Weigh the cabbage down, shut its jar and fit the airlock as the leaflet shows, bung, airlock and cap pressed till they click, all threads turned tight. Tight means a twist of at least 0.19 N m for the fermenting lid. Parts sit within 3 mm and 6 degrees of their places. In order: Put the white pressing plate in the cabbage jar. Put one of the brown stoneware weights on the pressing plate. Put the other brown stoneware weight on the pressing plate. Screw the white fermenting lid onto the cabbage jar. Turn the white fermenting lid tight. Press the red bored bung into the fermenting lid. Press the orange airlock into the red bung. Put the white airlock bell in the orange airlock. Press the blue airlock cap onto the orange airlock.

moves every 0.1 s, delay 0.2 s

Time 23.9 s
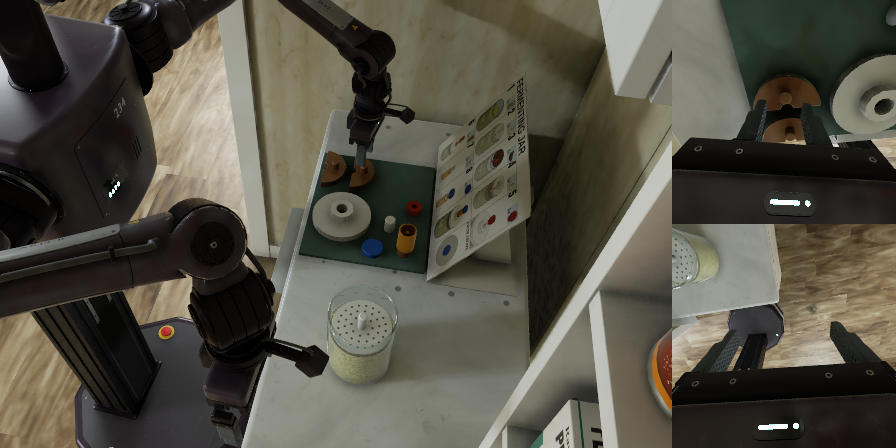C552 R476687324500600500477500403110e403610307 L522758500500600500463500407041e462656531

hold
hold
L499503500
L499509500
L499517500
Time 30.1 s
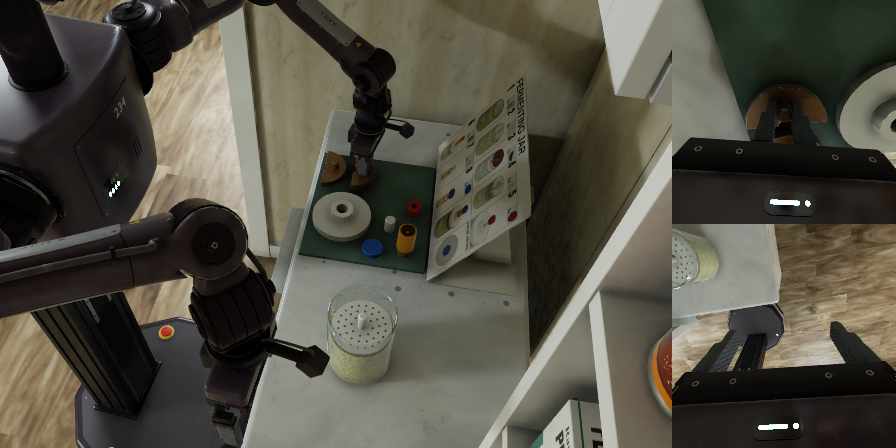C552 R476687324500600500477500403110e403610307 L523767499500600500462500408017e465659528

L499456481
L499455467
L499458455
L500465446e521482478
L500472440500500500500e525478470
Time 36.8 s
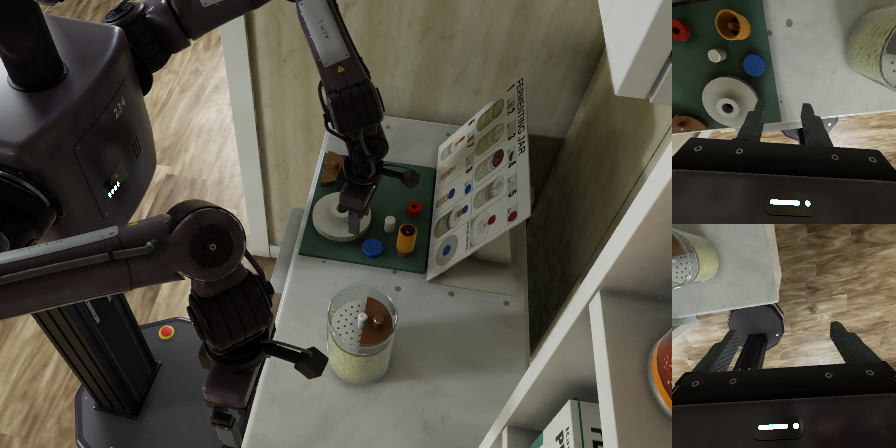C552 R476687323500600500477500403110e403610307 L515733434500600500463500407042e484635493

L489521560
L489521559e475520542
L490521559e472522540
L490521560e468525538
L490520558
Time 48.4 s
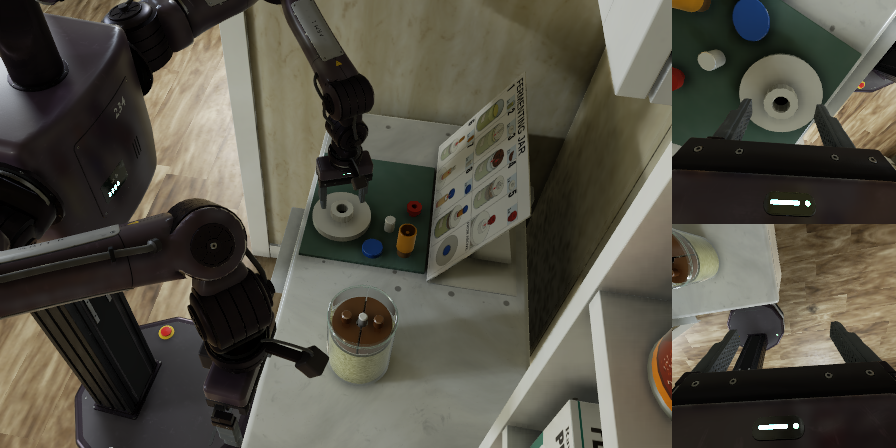C552 R476687323500600500477500403110e403610307 L508756464500600500403500475075e473653520

hold
hold
hold
L500503499
L500509499
L499517500
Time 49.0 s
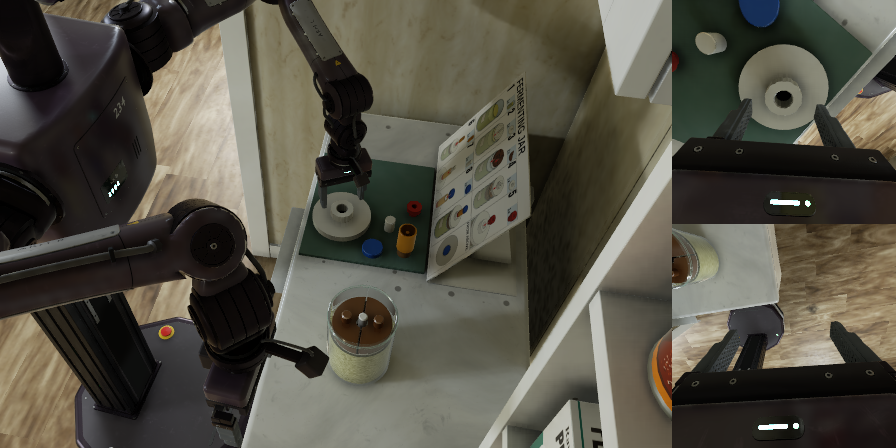C552 R476687323500600500477500403110e403610307 L508758467500600500405500470075e472654521

L499521500
L499519500
L499512500500500500460
L499505500500500500460
L499501501500500500460
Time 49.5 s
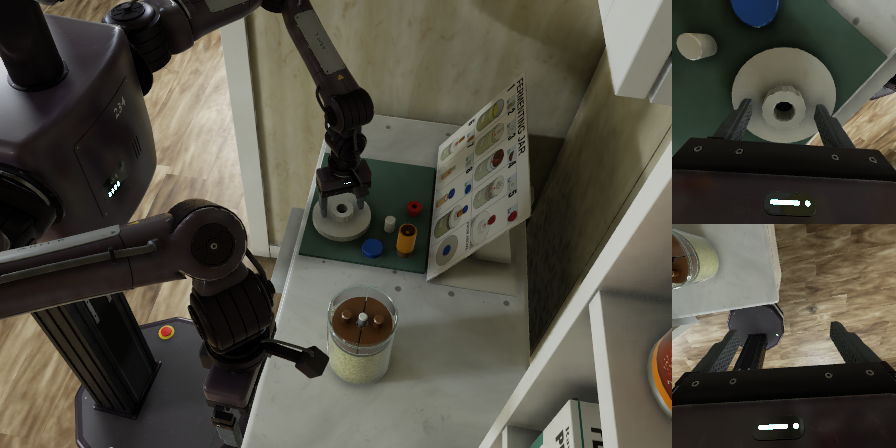C552 R476687323500600500477500403110e403610307 L509767466500600500405500470075e474658519

hold
L499499500500500500460
L499499500500500500460
L499499500500500500490
L499499500500500500490
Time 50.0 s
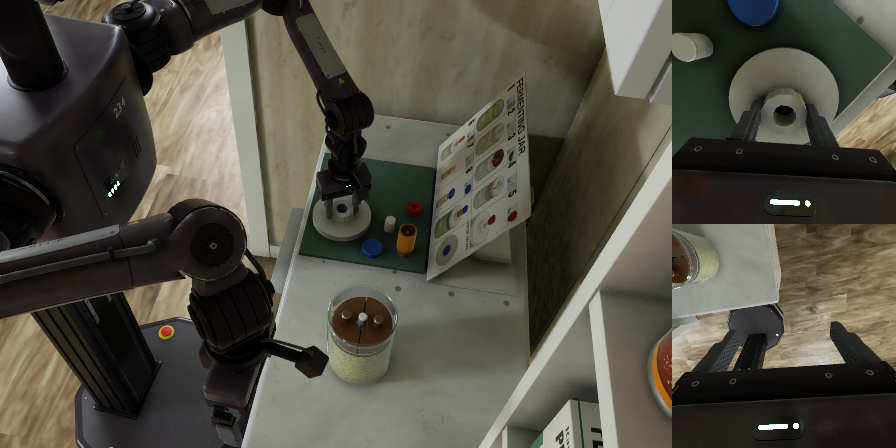C552 R476687324500600500477500403110e403610307 L509769466500600500405500470051e474659519

L499499500500500500490
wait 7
L499499501
hold
hold
hold
L499495498
L499490496500498499500
L500483492500497500500e503492496
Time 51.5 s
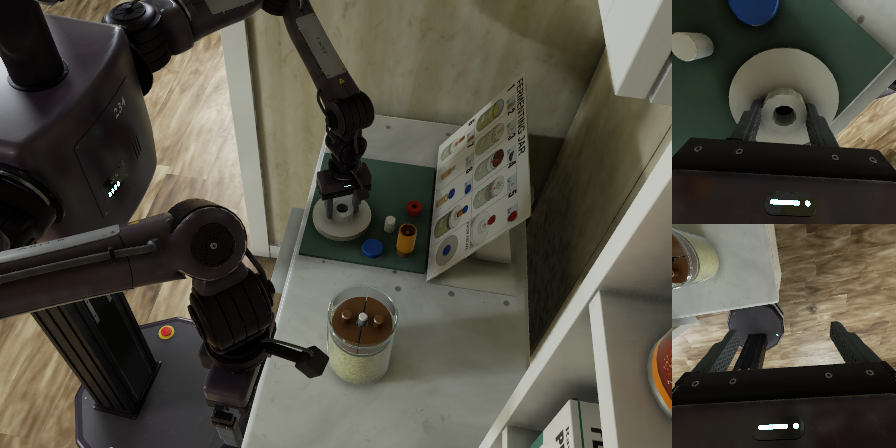C552 R476687324500600500477500403110e403610307 L509769467500600500405500470051e474659519

L500475489500496500500e504489494
L500465484500494500500e504486494
L501458480500492500500
L501452474500490500500
L502449468500488500500e511476478
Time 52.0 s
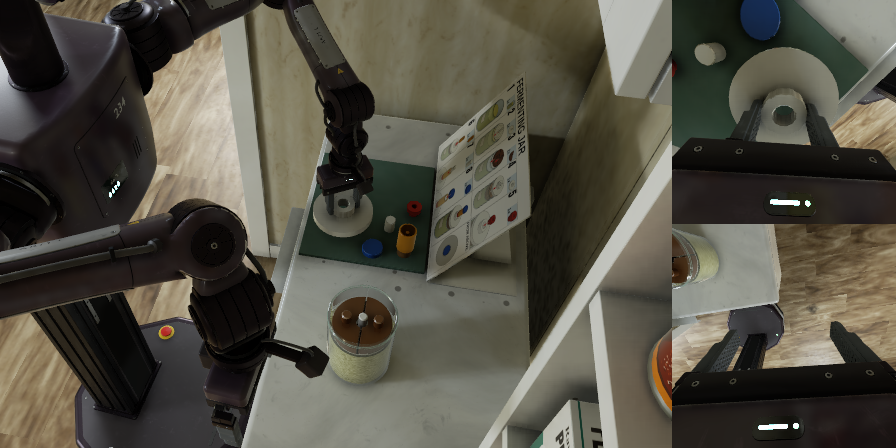C552 R476687324500600500477500403110e403610307 L509757462500600500407500463051e475654518

L503451460500486500500e514467468
L503456454500483501500e515466460
L504464448500480501500e515469452
L504473443500479500500e514475446
L504482440500478500500e511481442
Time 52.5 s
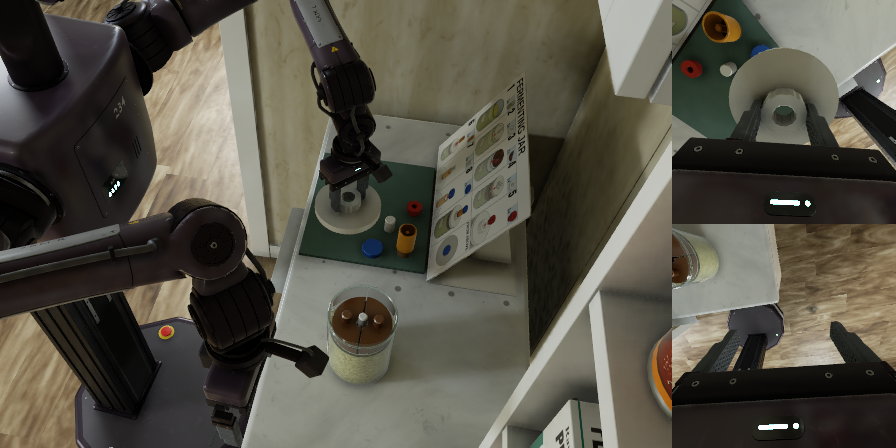C552 R476687324500600500477500403110e403610307 L511732442500600500419500441051e480639505

L505489440500477500500e510492442
L504495446500479499500e508502447
L503499453499482499500e505507454
L503499463499485500500
L502499472499489500500
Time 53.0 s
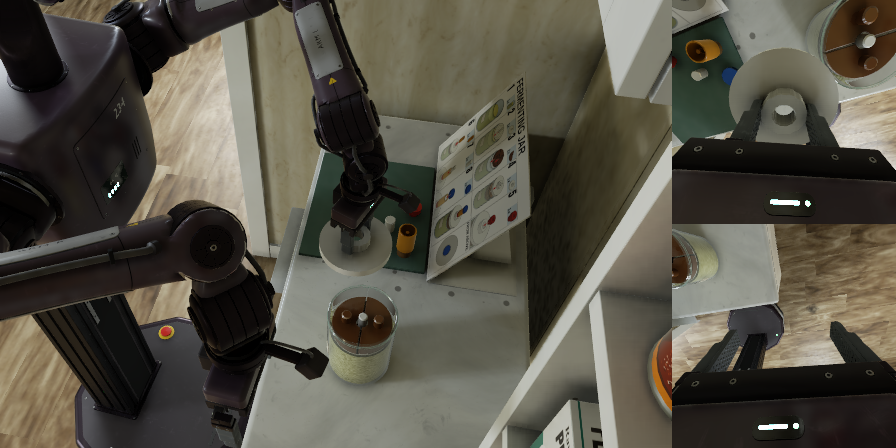C552 R476687323500600500477500403110e403610307 L514723410500600501450501414051e485631475

L500499482499493499500
L500499490500495499500
L500499497
hold
hold
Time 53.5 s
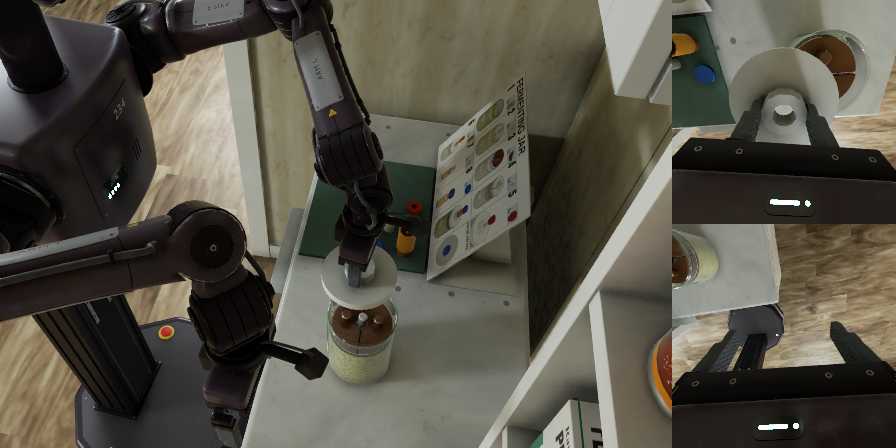C552 R476687323500600500477500403110e403610307 L515722395500600500467500405051e486634462

hold
hold
L499500503
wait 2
L499499502
hold
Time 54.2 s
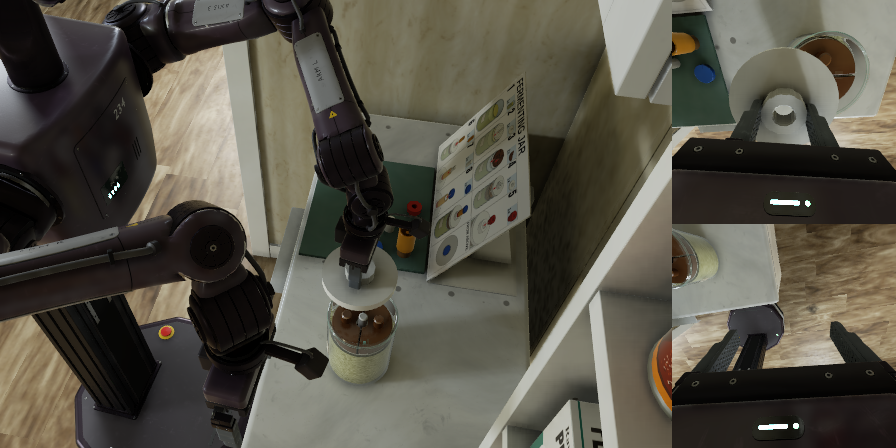C552 R476687323500600500477500403110e403610307 L515723395500600500468500405051e486634462

L499499501
L499499497
L500500492
L501501484
L501501476
L502502474
L501503477
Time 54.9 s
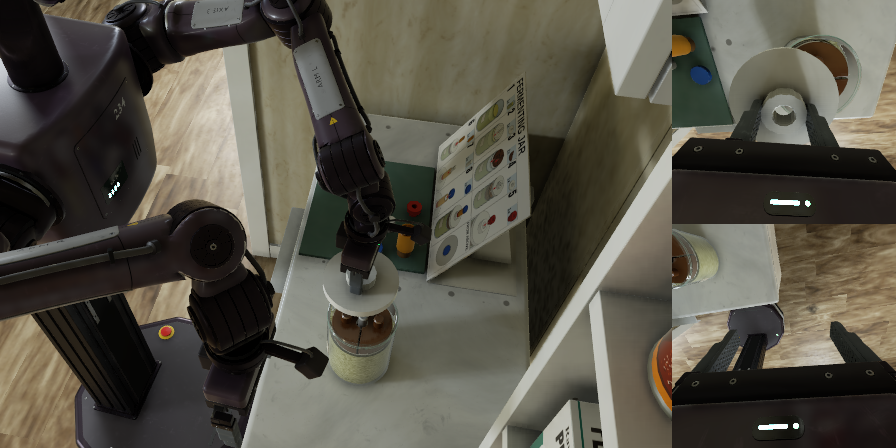C552 R476687323500600500477500403110e403610307 L515723391500600500468500405051e485635457

L500505485
L500507494
R499499503 L500509500
L499510502
L499509502
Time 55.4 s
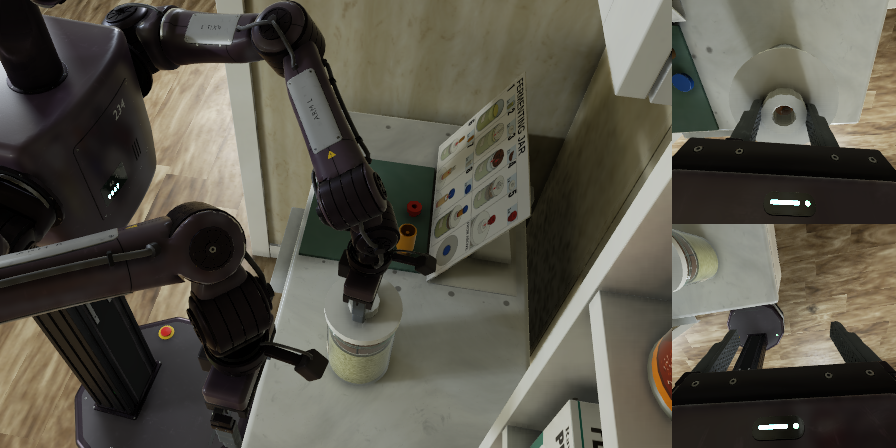C552 R476687323500600500477500403110e403610307 L516726380500600501468501405051e483639445

L499507501
hold
hold
hold
L499501501499508500500e498497496
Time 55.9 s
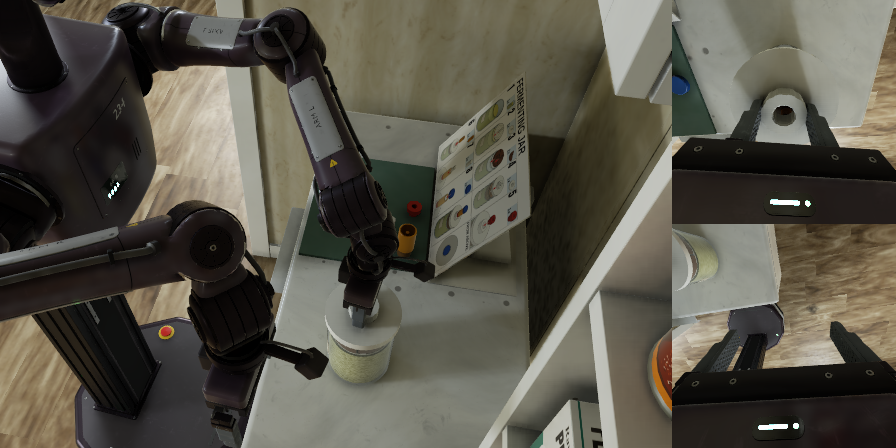C552 R476687323500600500477500403110e403610307 L516730380500600500468501405051e483641445

L499501501499518500500
L499501501499531500500
L499502501499542500500
L499502501499548500500
L499502501499549500500e494489493
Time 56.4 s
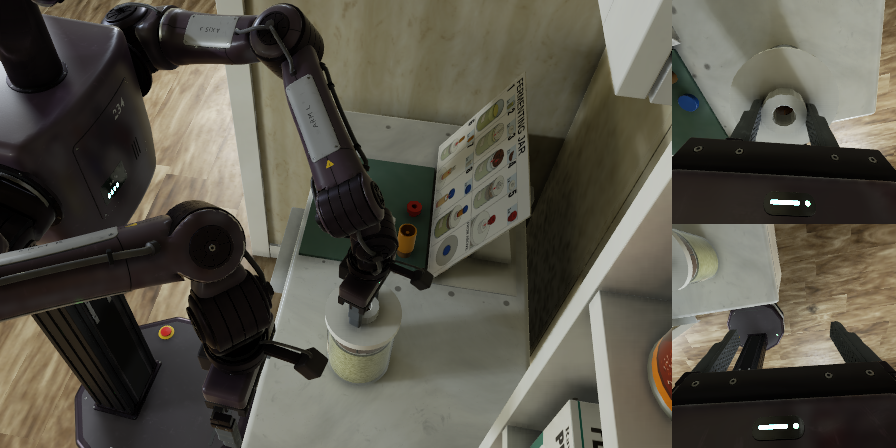C552 R476687323500600500477500403110e403610307 L516730380500600500444501417051e482639444

L499502501500550500500
L499502501500550500500e496496495
L499502501500550500500e500503497
L499502501500550501500e501505498
L499502501500550501500e500504497
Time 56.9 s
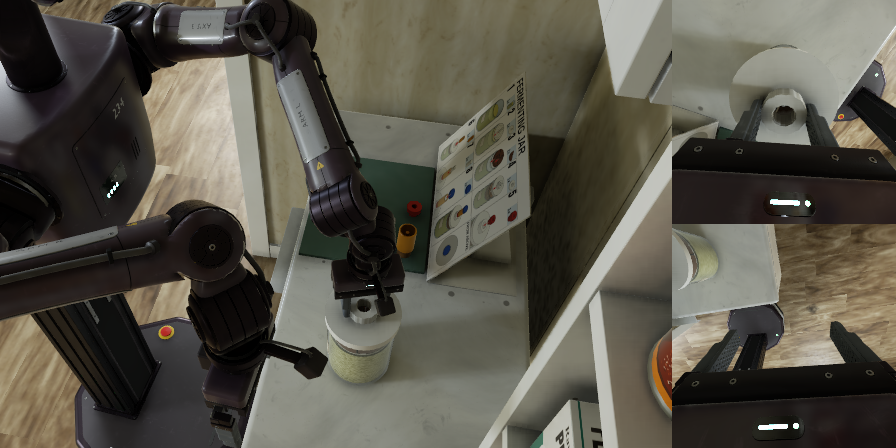C552 R476687323500600500477500403110e403610307 L516730380501600500400501504051e480633443

L499502501500550500500e500503497
L499502501500551500500e500503497
L499502501500551500500e500503497
L499502501500550500500e499502496
L499502501500550500500e499502496
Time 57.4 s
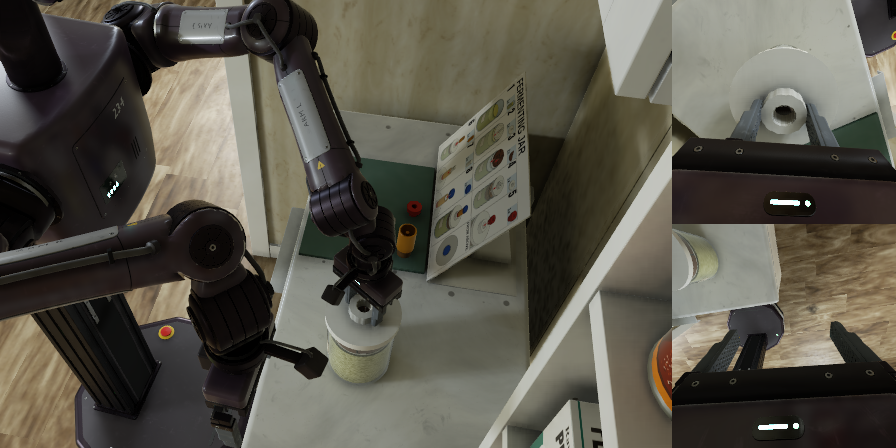C552 R476687323500600500477500403110e403610307 L516730380501600500437501577051e480633443

L499502501500550500500e500504496
L499502501500550500500e500504496
L499502501500550500500e500504496
L499502501500550500500e500504496
L499502501500550500500e500503496
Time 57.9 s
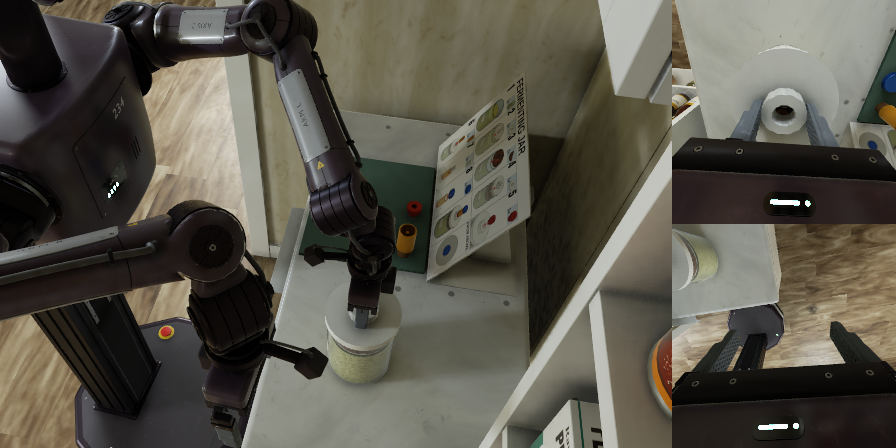C552 R476687323500600500477500403110e403610307 L516731380500600500525500597051e480633443

L499502501500550500500e499502495
L499502501500551500500e500504496
L499502501500551500500e501506497
L499502501500550500500e500504497
L499502501500550500500e499503496
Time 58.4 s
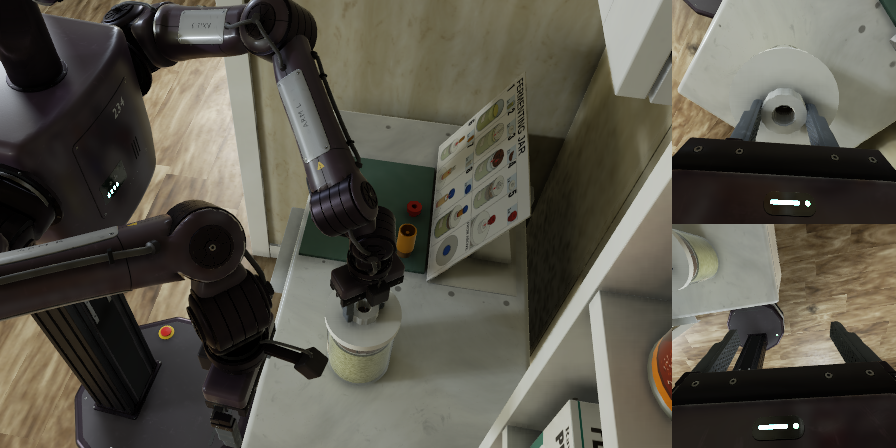C552 R476687323500600500477500403110e403610307 L516731380500600500593500536051e480633443

L499501501500550500500e499502496
L499501501500550500500e500503497
L499501501500549500500
L499500501500546500500
L499500501500536500500
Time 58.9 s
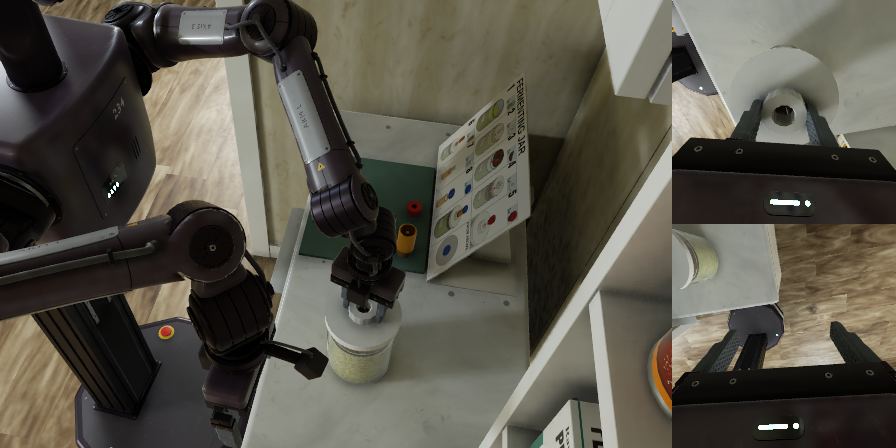C552 R476687323500600500477500403110e403610307 L516731380500600500584500446051e480633443

L499500501500524500515
L499499501500512500500
hold
hold
hold
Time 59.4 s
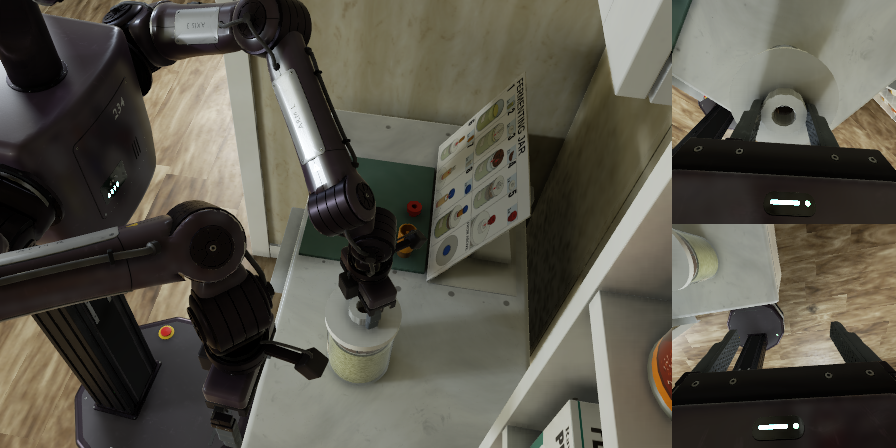C552 R476687323500600500477500403110e403610307 L516731380500600500541500409051e477630441

hold
L498500502500499500500
L498500502500493500500
L499499502500484500500
L500499502500471500500
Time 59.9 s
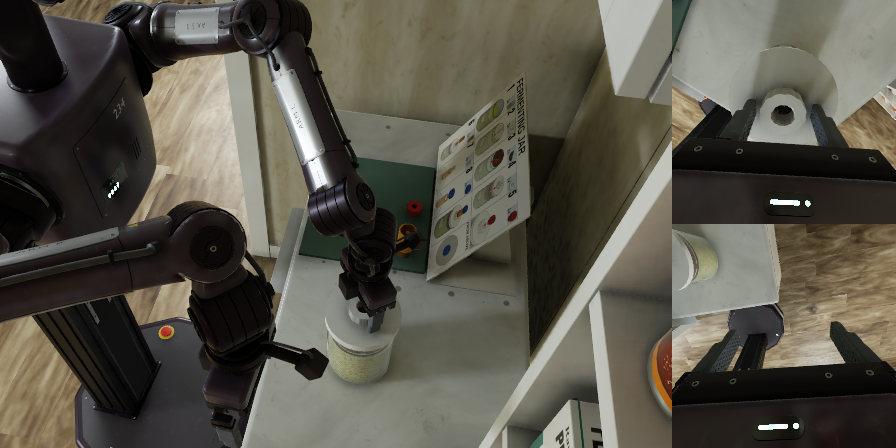C552 R476687323500600500477500403110e403610307 L516731380500600500541500409066e477629441

L499500502500459500500
L499500501500453499500
L499499501500451499500
L498499502500450500500
L499499502500449500500
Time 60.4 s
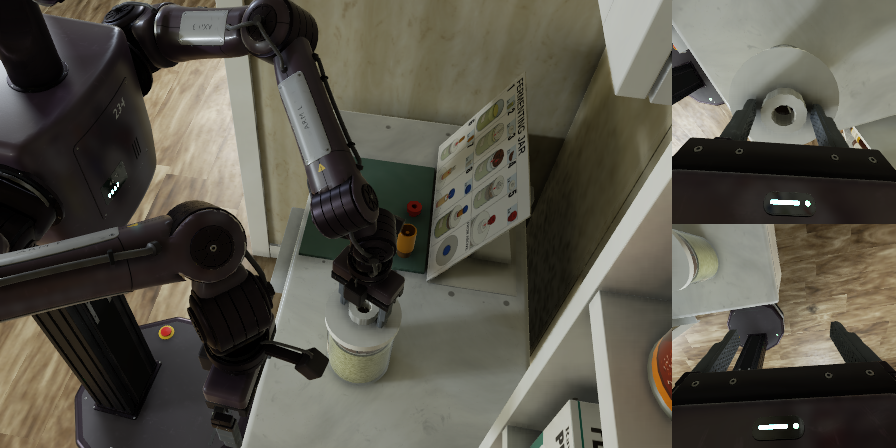C552 R476687323500600500477500403110e403610307 L517731380500600500586500449066e480634443

L499499502500449500500
L499500502500450500500
L499500502500450500500e501508497
L499499501500450500500e499502497
L498499501500451499500e499501497
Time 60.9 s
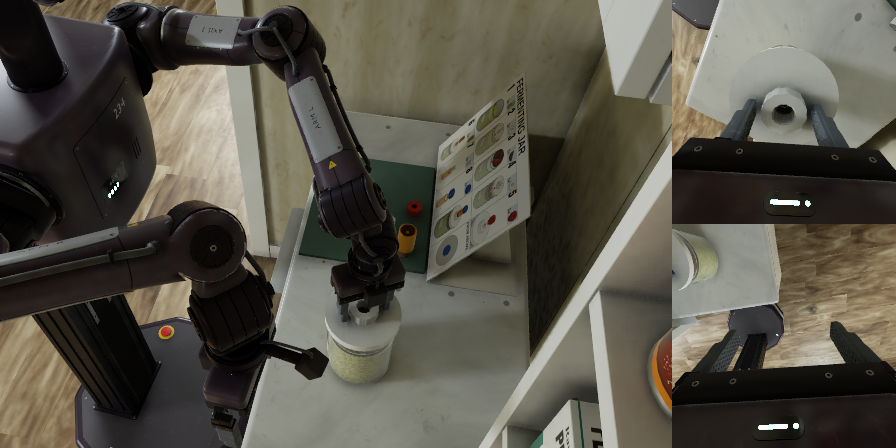C552 R476687323500600500477500403110e403610307 L516731380500600500591500541066e483641445

L498499501500455499500e499501497
L499499502500466500500
L499499502500478500460
L499500502500489500460
L499500502500497500460
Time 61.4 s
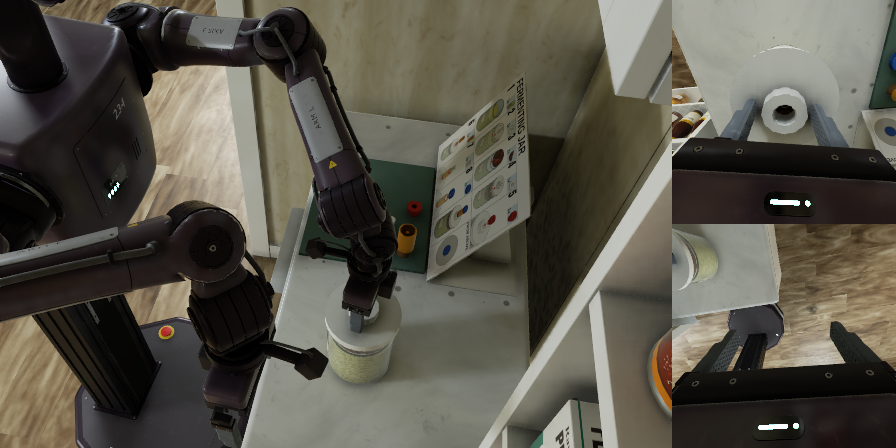C552 R476687323500600500477500403110e403610307 L516731380500600500530500595066e483641445

hold
hold
hold
L499499501500500500460
L499499501500500500460
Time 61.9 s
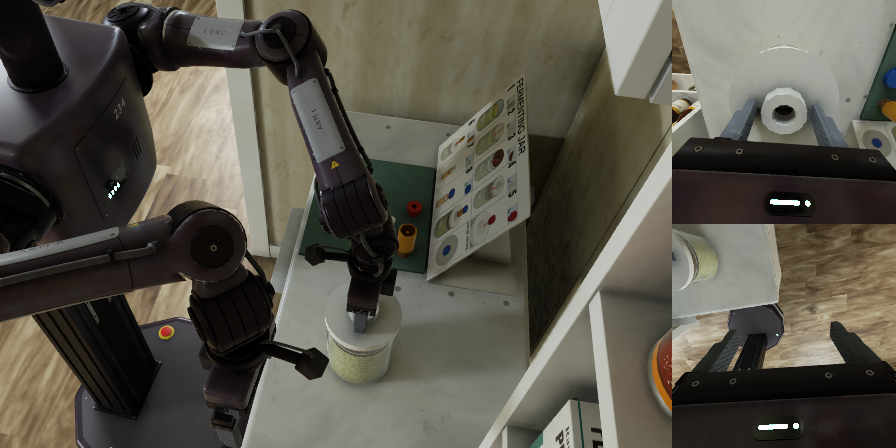C552 R476687323500600500477500403110e403610307 L516731380500600500520500598064e484642445

L499499501500501500490
L499499501500507500490
L499500501500515500490
L499501501500528500500
L499501501500539500500
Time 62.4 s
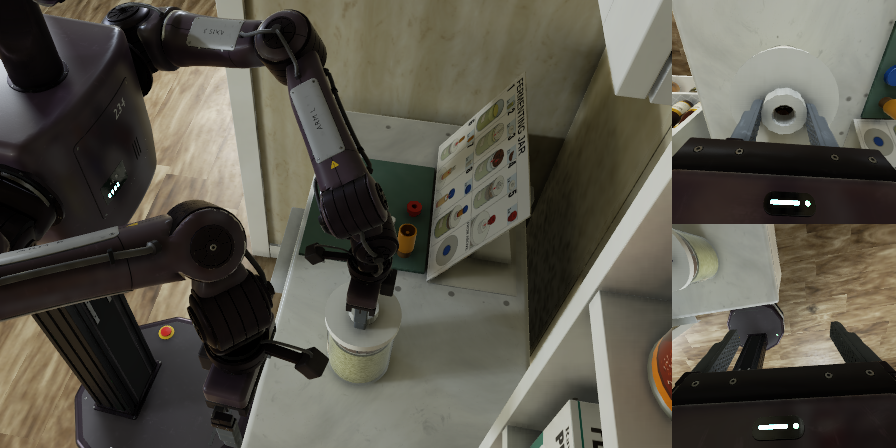C552 R476687323500600500477500403110e403610307 L516731380500600500525500597050e483642445

L499502501500545500500
L499502501500547500500
L499502501500546500500
L499503501500546500500
L499503501500547500500
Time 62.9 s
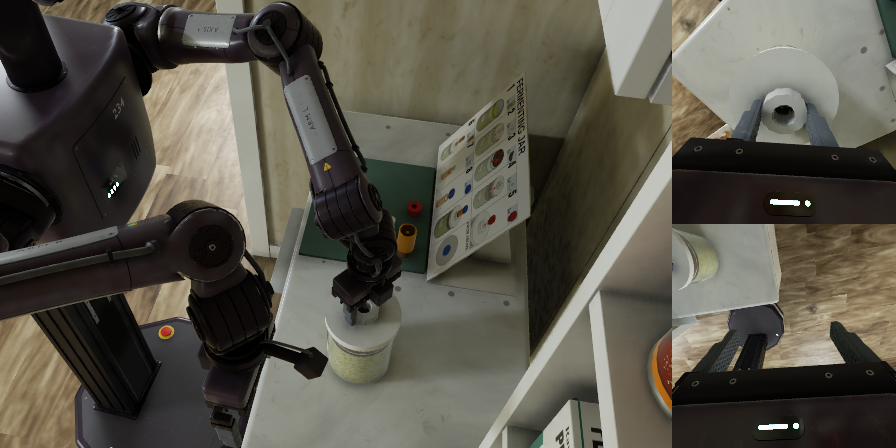C552 R476687323500600500477500403110e403610307 L516731380500600500582499557050e482638444

L499503501500547500500e498499496
L499503501500546501500e501505498
L499503501500543501500e501506498
L499503501500536500500
L499503501500528500500e500504497
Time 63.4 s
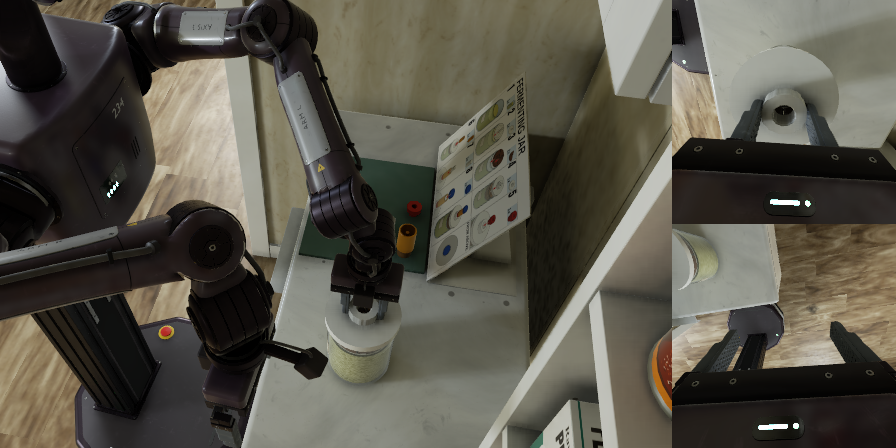C552 R476687323500600500477500403110e403610307 L516731380501600500596499473050e480634442

L499503501500524501500
L499503501500523501500
L499503501500524500500
L499504501500524500500
L499504501500520500500
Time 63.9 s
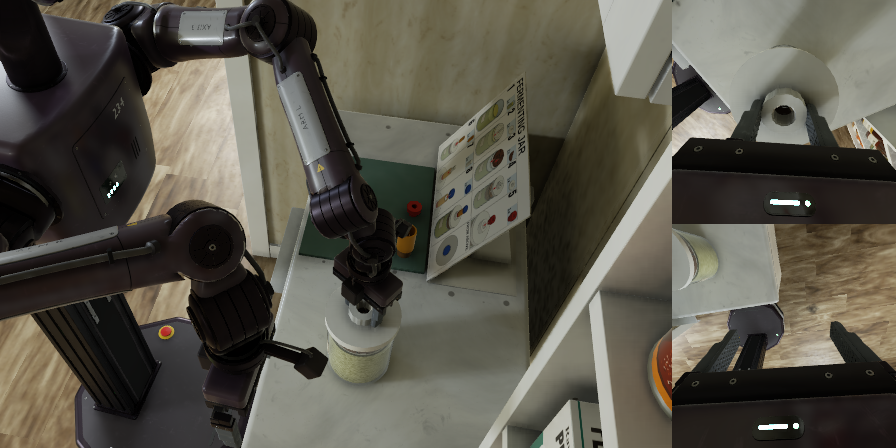C552 R476687323500600500477500403110e403610307 L516732380500600500568500427050e479633442

L499503502500516500500
L499503502500510500500
hold
hold
hold
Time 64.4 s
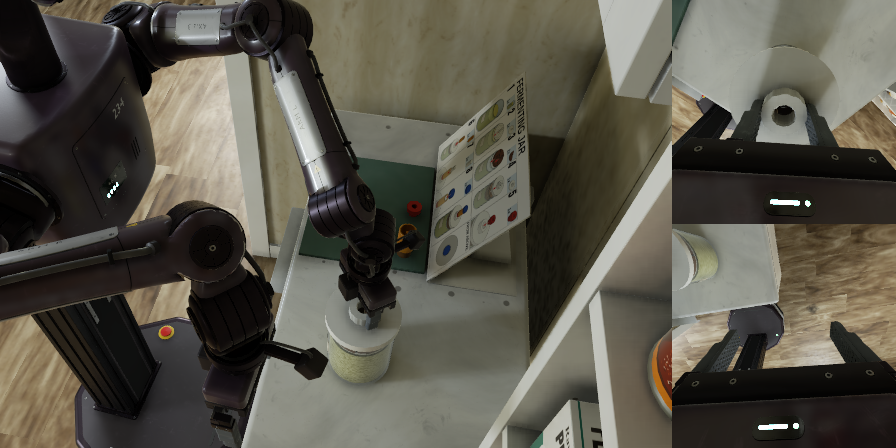C552 R476687323500600500477500403110e403610307 L516732380500600500543500410050e478631441

L499502501500502500518
hold
hold
hold
hold
hold
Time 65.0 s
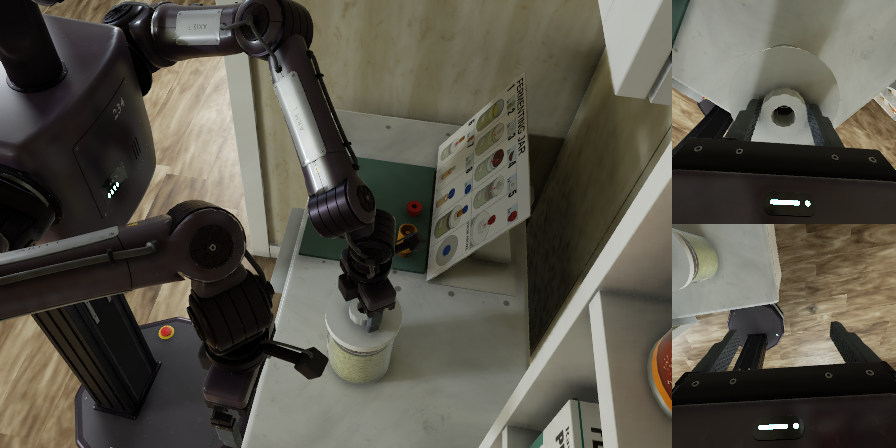C552 R476687323500600500477500403110e403610307 L517732380500600500541499409065e478631441

L498499503500499500500
L498495503500497500500
L499487502500495500500
L499477502500492500500
L500472504500489500500
